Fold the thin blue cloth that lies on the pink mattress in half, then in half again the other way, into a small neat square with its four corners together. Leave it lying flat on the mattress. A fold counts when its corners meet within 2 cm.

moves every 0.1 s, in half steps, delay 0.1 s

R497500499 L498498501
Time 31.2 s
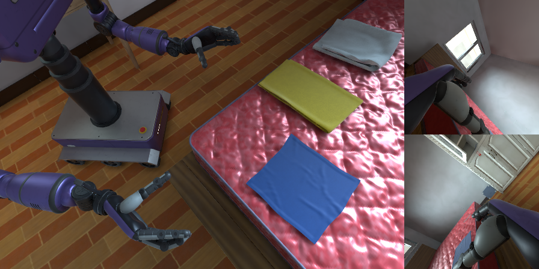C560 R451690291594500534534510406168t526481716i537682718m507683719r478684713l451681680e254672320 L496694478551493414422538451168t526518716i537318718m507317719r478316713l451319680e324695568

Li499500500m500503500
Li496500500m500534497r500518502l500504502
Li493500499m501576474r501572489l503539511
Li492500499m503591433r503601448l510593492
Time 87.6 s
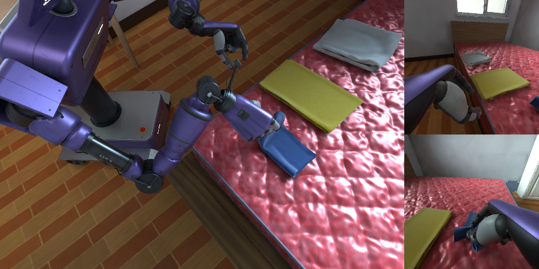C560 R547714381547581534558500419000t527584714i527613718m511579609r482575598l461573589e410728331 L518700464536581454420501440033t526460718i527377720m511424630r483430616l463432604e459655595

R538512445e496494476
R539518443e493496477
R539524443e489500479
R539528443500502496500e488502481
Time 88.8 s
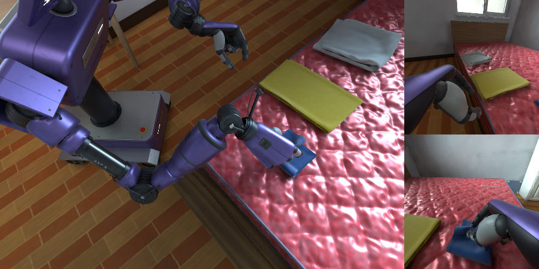C560 R565726357549580534558499418000t527584714i527613718m511579609r482575598l461573589e408725319 L518700464536581454420501440033t526460718i527377720m511424630r483430616l463432604e459655595

hold
hold
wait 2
R505496491
R513496484
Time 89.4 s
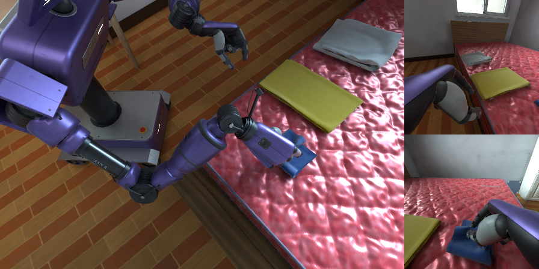C560 R565726357549580534558499418000t527584714i527613718m511579609r482575598l461573589e408725319 L518700464536581454420501440033t526460718i527377720m511424630r483430616l463432604e459655595

R512496482
R506498489t502518492m500500501
R502498495500500500500t501506496i502482495m500499503r500499503l501499503
Rt500484501i501492499m500498513r500499507l502497509
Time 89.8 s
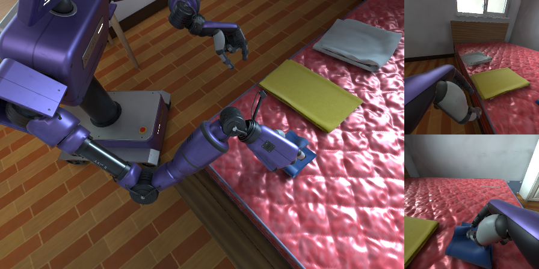C560 R567726354549580534558499418000t527584714i527613718m511579610r482575598l461573589e409724318 L518700464536581454420501440033t526460718i527377720m511424630r483430616l463432604e459655595

Rt500472503i500500501m500500512r501494512l501498509
Rt499470503i499504502m499499508r500497512l501497511
Rt499479502m499500504
Rt499493501m500500504r500500504
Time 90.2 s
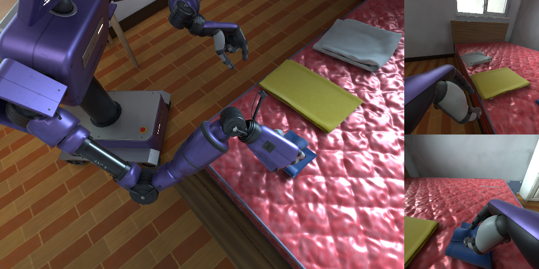C560 R567726354549580534558499418016t526553717i527613719m511577622r483570612l462569602e409724318 L518700464536581454420501440033t526460718i527377720m511424630r483430616l463432604e459655595

Rm500500504r500500502l501500502
Rt500502500m500500504
Rm499500504r500500501
hold
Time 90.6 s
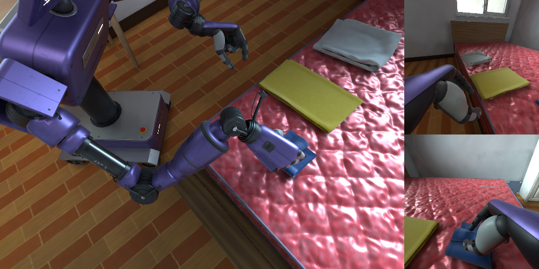C560 R567726354549580534558499418019t526550718i527614720m511576627r483570615l463568604e409724318 L518700464536581454420501440033t526460718i527377720m511424630r483430616l463432604e459655595

R497498503494500496500m500500502
R494498507487500490500
R492500508485500489500
R492500508486500488500
